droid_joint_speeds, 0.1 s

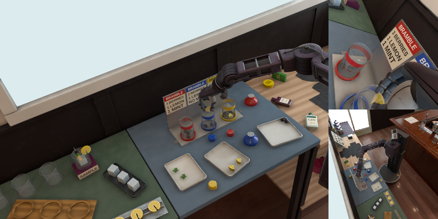R joints 87 28 -101 71 -105 43 -153, 643 -72 107, 0 0 -100, 91 42 0, 12, tips 12 24 104, 20 51 106, 5 47 105, -8 35 52, -18 34 47. Torso joints 552. Base. Camera -58 633 966, 63 -44 -64, -66 -74 -14

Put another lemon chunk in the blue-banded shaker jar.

[0.00, 0.00, 0.00, 0.02, -0.02, 0.02, 0.07, 1.00, 0.000, 0.000, 0.000, 0.000, 0.000, 0.000, 0.000, 0.000, 0.000, 0.000, 0.000, 0.000, 0.000, 0.000, 0.000, 0.000, 0.000, 0.000, 0.00]
